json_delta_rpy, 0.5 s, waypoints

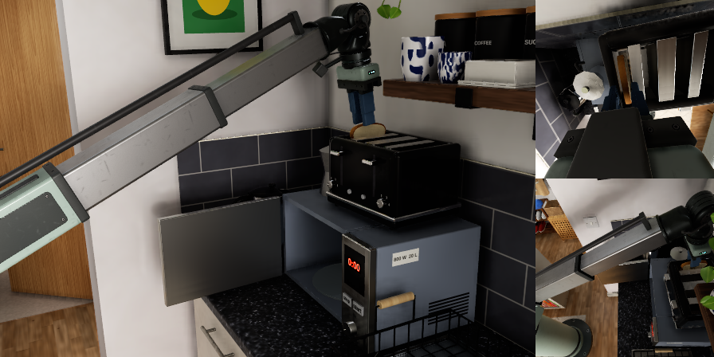R 273 -949 425, 4 -17 -98, -98 -19 0, 24. Camera -796 -386 599, 93 -29 -25, -30 -95 -3

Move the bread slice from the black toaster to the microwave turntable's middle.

{"arm": {"position": {"x": 0.8, "y": -4.0, "z": -18.2}, "rotation": {"roll": -0.1, "pitch": 0.0, "yaw": 0.0}, "grip": 0.19}}
